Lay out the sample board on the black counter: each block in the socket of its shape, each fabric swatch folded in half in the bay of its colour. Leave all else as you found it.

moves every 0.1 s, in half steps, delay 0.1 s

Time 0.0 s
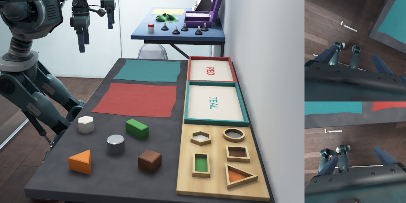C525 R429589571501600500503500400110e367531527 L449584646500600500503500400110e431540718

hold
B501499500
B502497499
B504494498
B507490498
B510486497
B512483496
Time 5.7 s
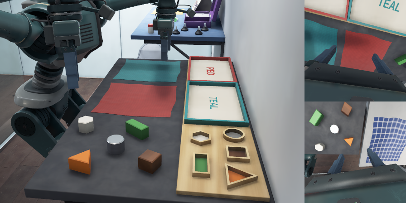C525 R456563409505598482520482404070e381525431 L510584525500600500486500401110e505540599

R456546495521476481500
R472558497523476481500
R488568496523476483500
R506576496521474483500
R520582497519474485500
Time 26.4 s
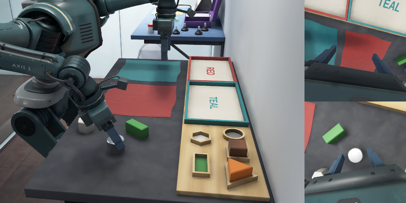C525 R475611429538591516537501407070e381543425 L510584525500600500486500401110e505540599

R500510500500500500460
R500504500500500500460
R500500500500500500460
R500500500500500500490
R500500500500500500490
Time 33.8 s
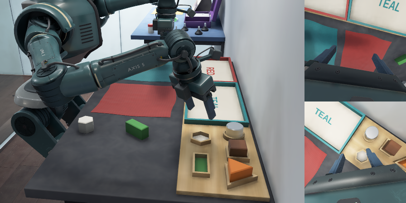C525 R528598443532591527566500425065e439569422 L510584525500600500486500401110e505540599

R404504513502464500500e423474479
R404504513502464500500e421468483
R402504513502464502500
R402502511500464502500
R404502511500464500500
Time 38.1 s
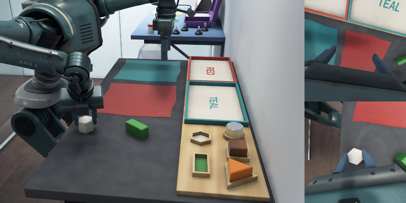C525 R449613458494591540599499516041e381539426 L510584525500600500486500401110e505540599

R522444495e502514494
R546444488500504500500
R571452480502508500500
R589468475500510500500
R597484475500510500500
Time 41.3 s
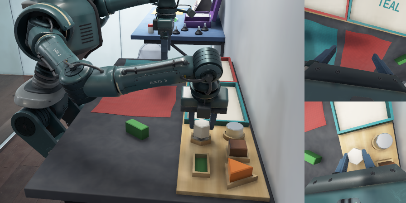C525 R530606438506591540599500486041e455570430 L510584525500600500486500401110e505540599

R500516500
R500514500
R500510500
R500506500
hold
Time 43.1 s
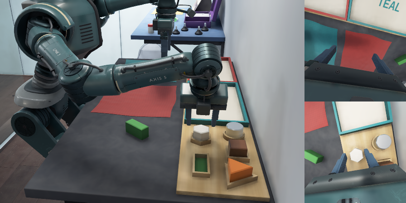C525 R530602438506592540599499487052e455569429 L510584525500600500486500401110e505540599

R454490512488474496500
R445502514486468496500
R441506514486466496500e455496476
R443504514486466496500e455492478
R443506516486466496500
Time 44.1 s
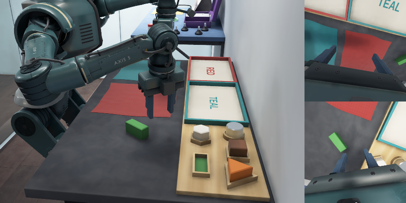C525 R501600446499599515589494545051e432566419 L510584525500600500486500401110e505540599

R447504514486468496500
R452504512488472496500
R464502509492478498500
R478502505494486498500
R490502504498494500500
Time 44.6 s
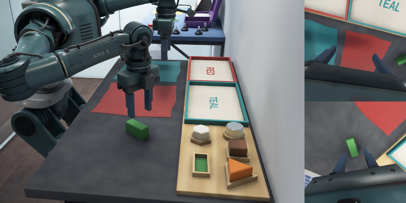C525 R488601449501600502573498568051e421563417 L510583525500600500486500401110e505540599

hold
R500500500500500500500
hold
hold
R500508500
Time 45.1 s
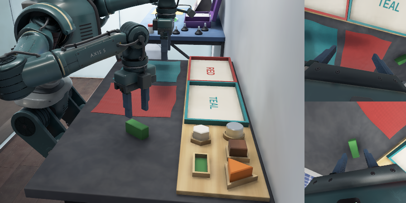C525 R487602450501600501571499570051e420562417 L510584525500600500486500401110e505540599

R498518498
R496532496500500502500
R496542496
R498544498
R500536500500498500460
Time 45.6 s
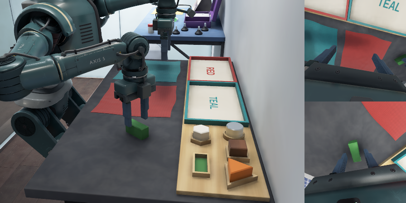C525 R486608449500600501571499570051e419563417 L510584525500600500486500401110e505540599

R500524502500498500460
R500514500500500500460
R500506500500500500461
R500502500
hold
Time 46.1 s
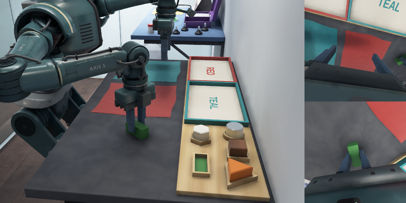C525 R486614449500600501571499571027e418564417 L510583525500600500486500401110e505540599

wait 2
R500490500
R500476500
R506456494500504500500
R517442485500510500500
R531444469500520500500
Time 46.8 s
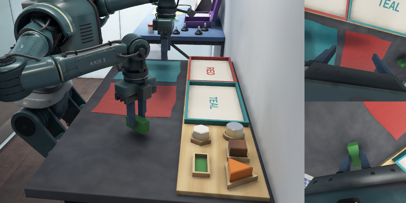C525 R487607448500600501572499569026e419563417 L510583525500600500486500401110e505540599

R544454453500530500500
R552470446500534500500
R556482442498536500500e542504507
R556492440498538500500
R556496440498538500500
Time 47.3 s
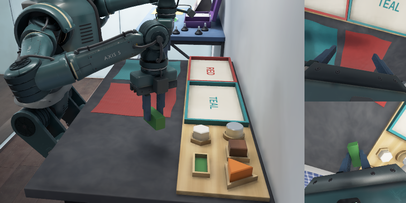C525 R498598436500600502588499548026e428565418 L510584525500600500486500401110e505540599

R556500440498538500500
R558500440498538500500
R558500440498538500500
R558500440496538500500
R556504440496536498500
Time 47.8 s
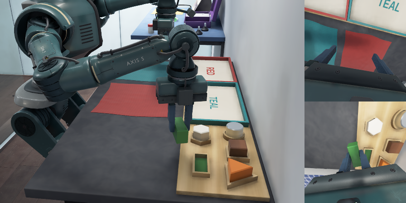C525 R514597419499600502599500514026e443566423 L510583525500600500486500401110e505540599

R550508446498532498500
R537510457498526500500
R525508473498516500500
R512504486
R504502496498502498500
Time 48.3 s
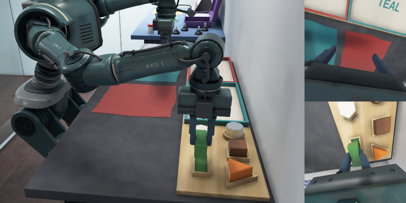C525 R525599407499600502599501487026e456563430 L510584525500600500486500401110e505540599

hold
hold
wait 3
R500504500
R502510502
R502520502
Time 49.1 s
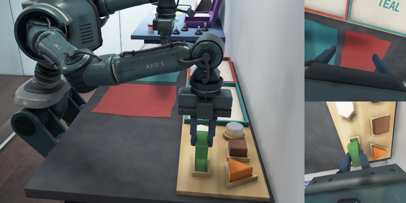C525 R526600406500600501599500486026e457563430 L510584525500600500486500401110e505540599

R504528504500500498500
R502530502
R500526500
R500522500
R500518502
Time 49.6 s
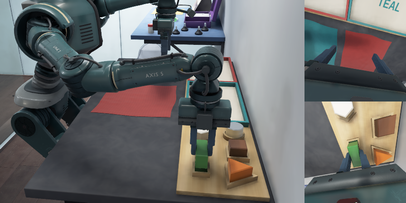C525 R526607407501600501599499486026e455567429 L510584525500600500486500401110e505540599

R500516502
R502514500
R500510500
R500506500
hold
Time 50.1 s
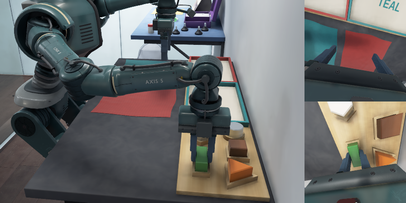C525 R526611407501600501599499486026e455569429 L510584525500600500486500401110e505540599

hold
R500502500498500500513
hold
hold
hold
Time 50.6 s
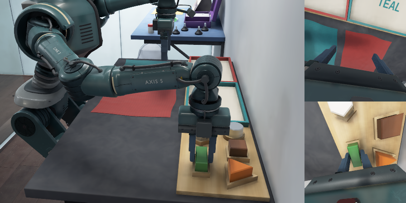C525 R526611407501600501599499486036e455569429 L510584525500600500486500401110e505540599

hold
hold
R500490500 L498502502500504500460
R500476500 L496504506500512500460
R498456504 L492510510500522500460
R494444512 L488514514500528500460
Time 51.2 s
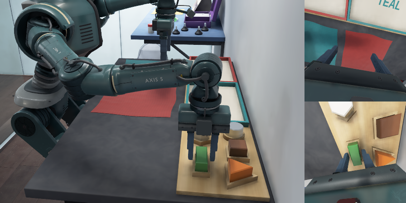C525 R526609407501600500599499486039e455568429 L510584526500600500482500402097e505541599

R479454531e477486483 L483516515500532500460
R464472553 L483516517500536500461
R450492572 L485516518500536500500
R441504586502502500500 L485516516500536500500
R437508590 L483516515500536500500
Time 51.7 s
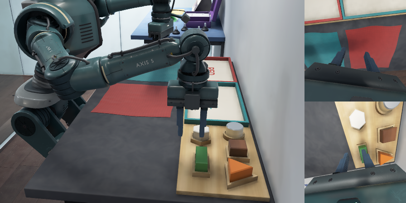C525 R519599418502600500599498486039e447566424 L506588530500600500453500412052e506544604

R437506592 L483514515500536500500
R439506592 L485514518500536500500
R439508592 L485516518500536500500
R437508592 L485516516500536500500
R437508592 L485516516500536500500
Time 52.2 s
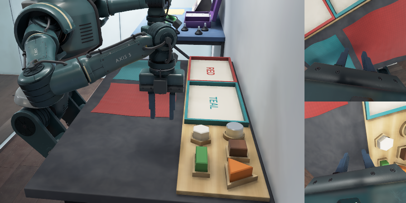C525 R502601443502600500599498485039e434568420 L502593535500600500425500433040e507548608

R439508592502502502500 L483516517500536502500
R439506594e496498496 L483516517502536500500
R441506590502502500500 L485516516500536500500e499506516
R445506582 L485516516500534500500e499506518
R458504563 L485516518500534500500e499510518
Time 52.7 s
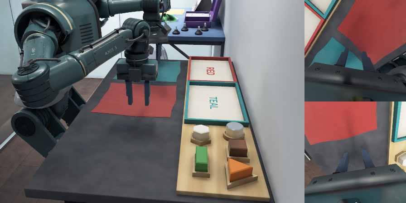C525 R486602468502600500599498484039e432568419 L497597539500600500407500463040e507551613

R475504539 L485516518500536500500e499512516
R487502518 L483516515500536500500e499512516
L483516515500536500500e498510510
L485516516502534500500e500510514
L488512514502530500500e500508510
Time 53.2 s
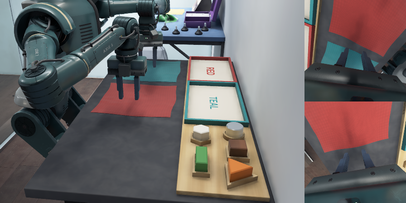C525 R479603478501600500599499483039e435570420 L493601543500600500400500493040e507554617

L490510510500522500500
L494508508500514500500
L498502504500508500500
hold
hold
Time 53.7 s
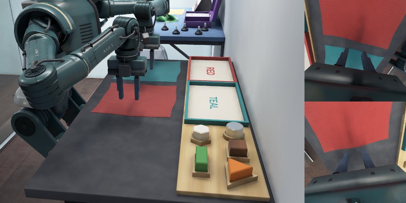C525 R479603478501600500599499484039e434569420 L491604546500600501401500515040e507555619

hold
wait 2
R500506504 L498508494
R502516508 L496516488
R502530514502500500500 L493530478
R501540520 L491540468500498500500
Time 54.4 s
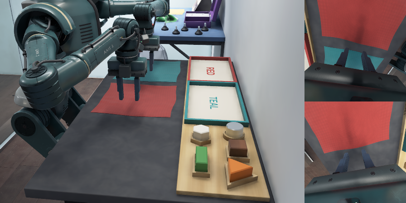C525 R480605478501600500599499484039e435570421 L490606545500600501401500516040e507556618

R499544520 L489544464
R501544518500498500500 L491544468
R502536512 L495536478
R500526508 L496526488
R500516502 L498516496
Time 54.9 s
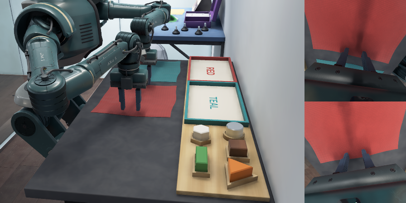C525 R480615483501600501599499484039e437575422 L488616537500600501401500515040e507562609

R500508500500500500461 L500510498498498500460
R500506500 L500506500
L500506500500500502500
R502506500
hold
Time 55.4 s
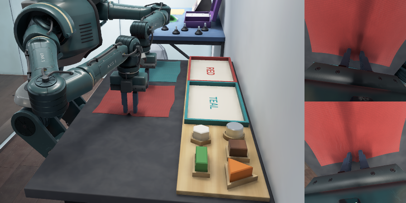C525 R480618483501600501599499484021e437576423 L488619536500600500401500514027e507564609

hold
hold
R498504498
L498504502
R498504500500500502500
hold
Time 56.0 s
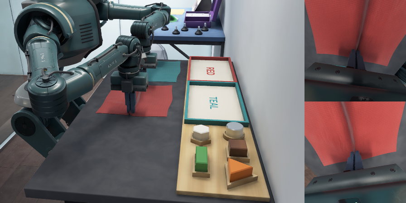C525 R480618483501600501599499484002e437576422 L488619536500600500401500514002e507564609

hold
R498492498 L498492502
R498474498 L498474502
R500448500 L500448500
R504428502 L502428502
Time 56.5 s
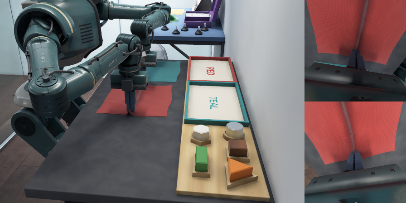C525 R480617483501600501599500484002e437575422 L488618536499600500401499514002e507563609

R514420508500500498500e536462505 L512418510500500498500
R525418519500500496500e550444512 L527418521500500496500e499446520
R543418531498500494500e563432522 L543420535500500494500
R555422542498500492500e569426530 L555422544500500492500
R560424546498500492500 L560424548500500490500
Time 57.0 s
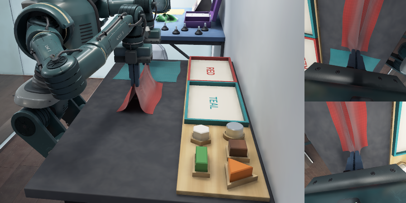C525 R486594487503600501599497484002e449563425 L493595541502600500401502514002e507550613

R564426548498500490500e557418542 L562428550500500490500e482446555
R570442552498500488500e547408544 L568442554498498490500e478452557
R574460557498500488500e548438552 L574460559498498488500e480478557
R582480561498500488500e556472560 L582482565500500488500e482498557
R588494565498500486500e558486566 L586494569500500488500
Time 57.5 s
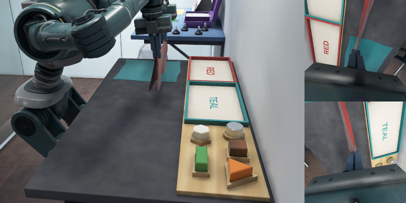C525 R504577502512599499598488485002e465543438 L512578555511599498402511514002e503540629

R590502569498500486500e556492570 L588500569498500486500
R590504569498500486500e552494574 L588502569498498486500
R590504567498500486500e545496576 L588502571500498488500
R590504567498498486500e539496577 L588500571500500488500
R590502567498498486500 L588500569500500486500
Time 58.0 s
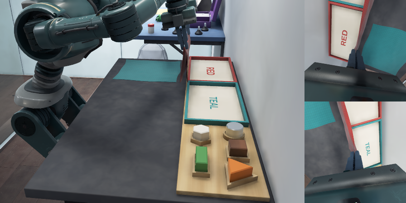C525 R526576518522598498596478485002e480540458 L533577571521598497403521513002e498543643

R590502567498500486500 L588500569498498486500
R590504565496500486500 L588502569498498486500
R588504563496500486500 L586502565500500486500
R582506551498500488500 L580504553500500488500
R577510533498500488500 L575506537498498490500
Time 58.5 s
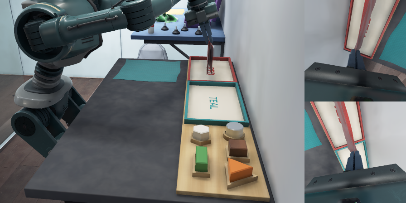C525 R550576537533594496593467486002e489539483 L557577590532595495406532513002e495546649

R570516512498500490500 L568512514498498490500
R560520498498500492500 L558516500500500492500
R544526491498500492500 L542524493500500492500
R528536491498500492500 L526532493500500492500
R502546496 L500540498500500494500
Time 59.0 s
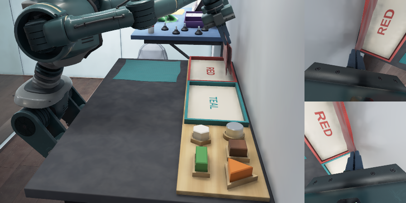C525 R569579543541591495590459486002e490543498 L576581596540591495409540512002e498549645

R478550499500500496500 L476546499500500496500
R460552501500500496500 L458546503498500496500
R450550502500500496500 L450546504498500496500
R448548504498500498500 L446544504498500496500
R450548502498500498500 L448544504
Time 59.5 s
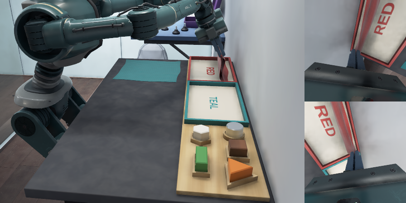C525 R564590544545589495588454486002e491549488 L572592597544590494411544512002e493555653

R454548502500500498500 L454544502500498498500
R460546503500500498500e499512480 L458544503500498496500
R464546501500500498500e499516482 L462544503
R466544501500500498500e499518484 L464542503498500498500
R468544501498500498500 L466540501498500498500
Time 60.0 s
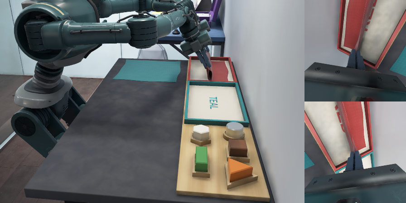C525 R552602545548588494587452487002e490553482 L559604599547588495413548512002e486560661

R470540501498500498500 L468540501498500498500
R478530501 L478528501
R486520500 L486518500
L492510498500500500500
hold
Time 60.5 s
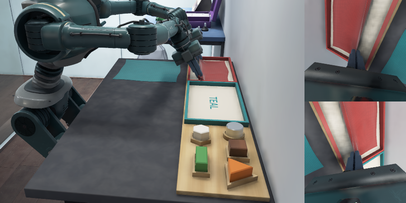C525 R545611546550587494586450487002e490557480 L552613600549587493414549512002e482563665

hold
R500502498
hold
R500500498500500498514 L498500500500500500514
R498498498 L498498500
R498496500 L498496500
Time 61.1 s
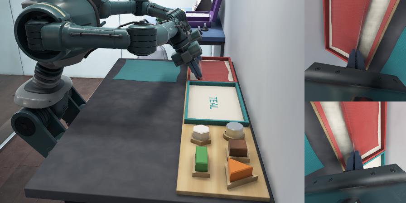C525 R544612546550587494586450487004e490558480 L551614600549587493414549512007e482563665

R498494502 L498494498
R496494502 L496494500
R494492502 L494492500
R492488502 L492488502
R484480501500500502500 L486478502
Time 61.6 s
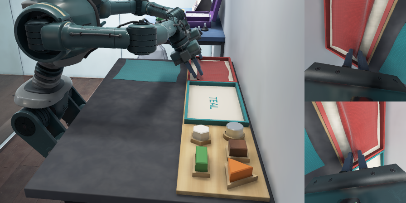C525 R543611546550586494585450487016e490557479 L550612600549587494414549512016e482563665

R474472503500500504524 L476472505500500502524
R452474504502502510500 L455474516502500510500e481482515
R430482506503502518500 L433482526503500520500e471480525
R408490509503502526500 L413490535505502528500e463484529
R392496508503502532500 L400496543505502532500e455486532
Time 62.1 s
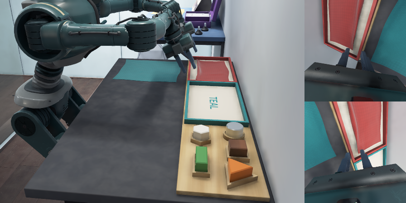C525 R532605547543590495589457486036e490554477 L540606603542591494410542512039e477559669

R384496510505502536500 L394498546505502534500
R384496510505502536500 L392498546505502536500
R388498510505500534500e500510498 L394496544505500536500e471496515
R398498509505500532500e498508500 L405496541505500532500e453498520
R424496507503502524500 L429498532503502524500e461498515
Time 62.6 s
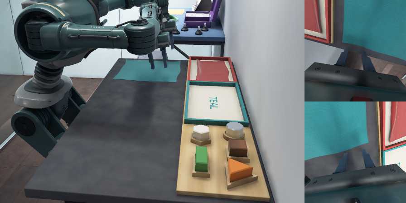C525 R502604550514599499598486484040e489556476 L512605615512599499402512515040e464557678

R450498506501502516500 L453498520501502516500e476500509
R476500503502500508500 L478500507502500508500e490500502
L494500502e498500500
Le502500500
hold
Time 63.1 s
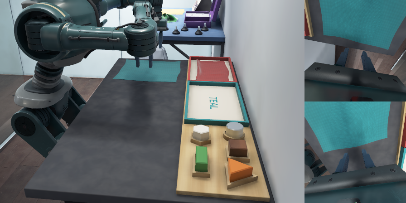C525 R490603551501600501599499483040e489557476 L501604620500600500401500516040e457557680

hold
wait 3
R500508504 L498508496
R500516508500500502500 L494516488
R500528514 L491530476
R499540520500498500500 L489540468498500502500
